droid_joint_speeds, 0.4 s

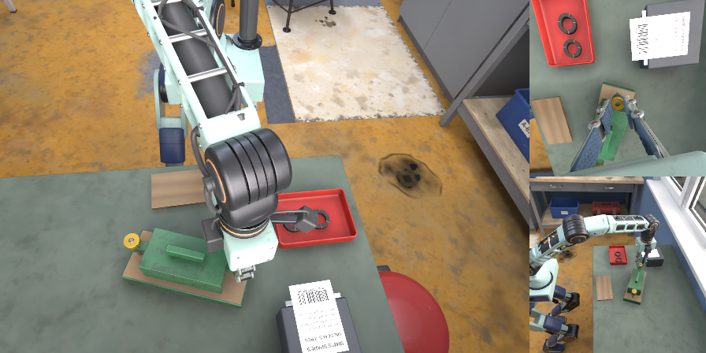R joints 18 43 41 68 -27 78 -81, 622 45 116, 0 0 -100, 98 19 0, 25. Torso joints 238. Base. Camera 798 15 660, -53 15 -84, 13 99 9

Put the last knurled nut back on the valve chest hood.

[-0.18, -0.11, -0.37, 0.03, 0.27, -0.08, 1.93, 1.00, -0.003, 0.000, 0.000, 0.000]
